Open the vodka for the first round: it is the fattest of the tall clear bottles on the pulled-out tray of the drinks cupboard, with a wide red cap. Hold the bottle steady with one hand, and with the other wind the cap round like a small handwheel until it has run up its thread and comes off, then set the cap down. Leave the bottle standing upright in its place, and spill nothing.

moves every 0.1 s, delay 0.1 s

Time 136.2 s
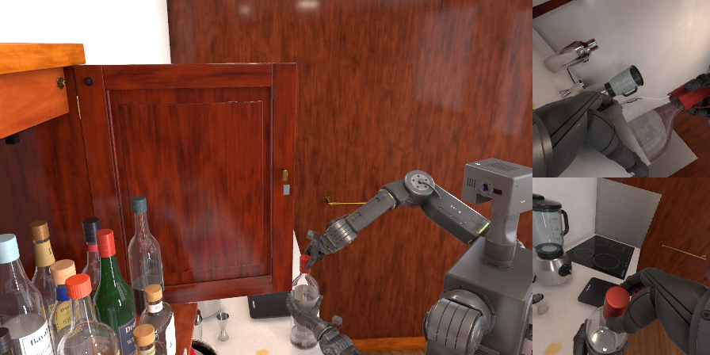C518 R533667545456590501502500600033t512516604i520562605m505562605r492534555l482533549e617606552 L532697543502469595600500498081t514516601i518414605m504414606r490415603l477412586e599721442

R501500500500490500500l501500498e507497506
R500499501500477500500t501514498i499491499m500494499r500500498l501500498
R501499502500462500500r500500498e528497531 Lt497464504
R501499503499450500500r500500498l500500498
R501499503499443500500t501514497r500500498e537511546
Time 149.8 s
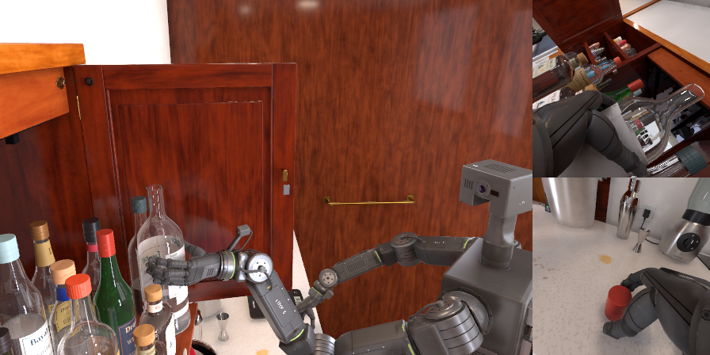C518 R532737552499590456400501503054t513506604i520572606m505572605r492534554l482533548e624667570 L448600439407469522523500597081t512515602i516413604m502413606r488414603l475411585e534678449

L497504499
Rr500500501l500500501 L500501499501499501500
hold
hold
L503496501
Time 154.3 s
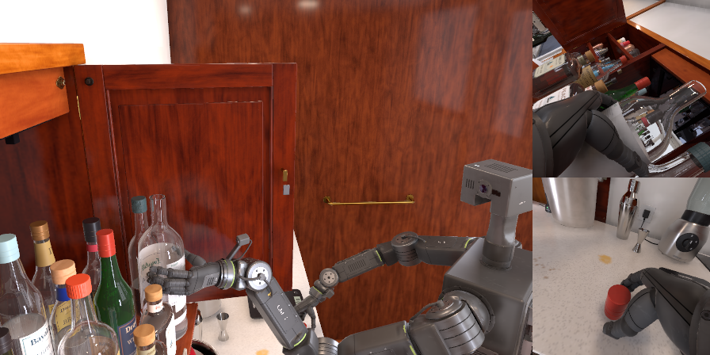C518 R532737552499590456400500503054t513506604i520572606m505572605r492534556l482533550e624667570 L448605439407468521522500598081t514515602i518413605m504414606r490414603l476411585e537681450

hold
hold
L503498500500500501500
Lt497465504m501508500
hold
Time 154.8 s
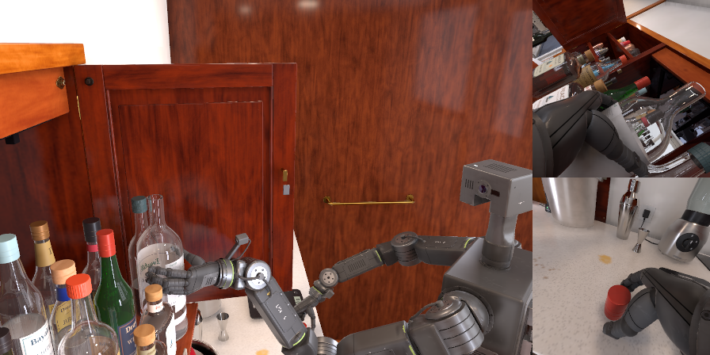C518 R532737552499590456400500503054t513506604i520572606m505572605r492534556l482533550e624667570 L448605439407468520522499598081t513515602i518413605m503414606r489414603l476411585e536681450

L502497499
hold
L502497499500500500500
hold
Rt500499500i500501500m500501500 L504499499t498468505i500519503m501508501
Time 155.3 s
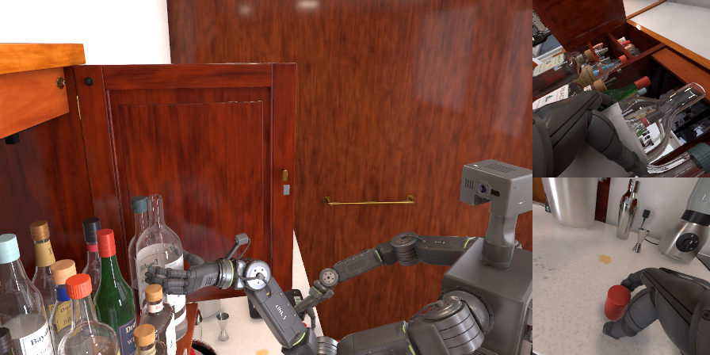C518 R532737552499590456400501503054t513506604i520572606m505572605r492534556l482533550e624667570 L447605439407468520522499598081t512514602i517413605m503413606r489414603l476410585e536681450

Rt500498500i500502500m500502500 Lt499486504i500508502m500504501r500503501
Lt501500500i500499500m500499500r500499500l500499500
L503499500t501500500l500499499
Lt501500499i500498499m500498499r500498499l500496497
Lt500501499i500498499m500497499r500497499l500498498
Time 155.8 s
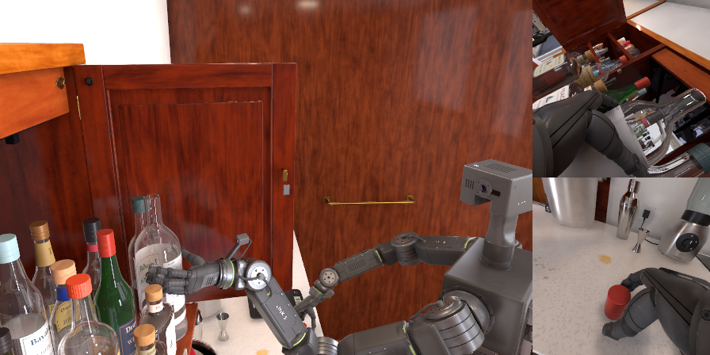C518 R532737552499590456400500503057t512505604i520574606m505574605r492534556l482533550e624667570 L448605439407468520522499598081t512516601i517412604m503412606r489413603l476411585e536681450

Lt500504498i500496499m500495498r500495498l500497498
Lt500507496i500489494m500490495r500491495l500494495
Lt503508495i500489493m500489493r501492495l499490492
Lt501503497i500490493r500491495l499493494
Lt501500499r500494496l500496497
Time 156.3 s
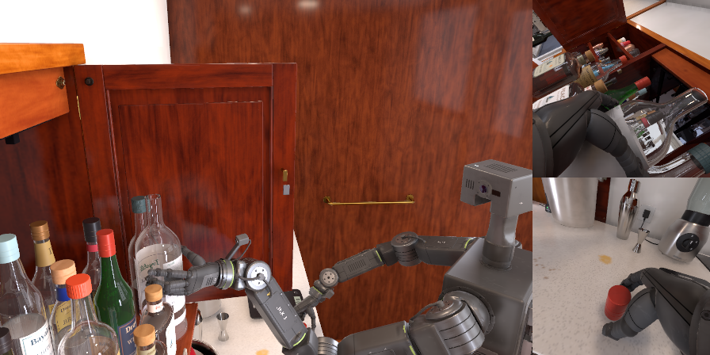C518 R532737552499590456400500503057t512504604i520574606m505574605r492534556l482533550e624667570 L448605439407468520522499598081t514524596i517403601m503401600r489403598l476404580e536681450

Ll500499499
Li501497497
Lt498499499i501497497
Lt499500500i500497497
Lt499500500i500497497
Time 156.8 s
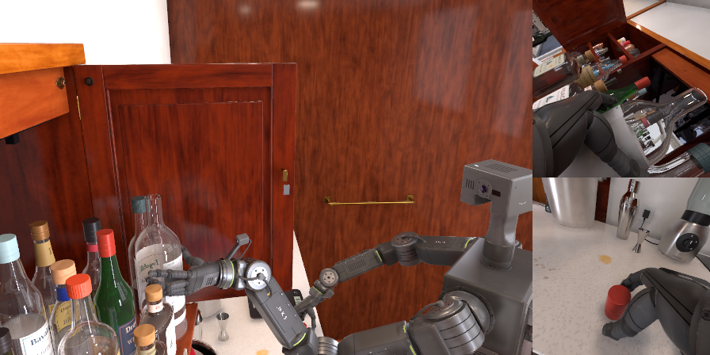C518 R532737552499590456400500503057t512504604i520574606m505574605r492534556l482533550e624667570 L448605439407468520522499598081t513522596i518400599m503399598r489398595l476402578e536681450

Li500497497
Li500497497
Li500497497
Li500497497
Li500497497
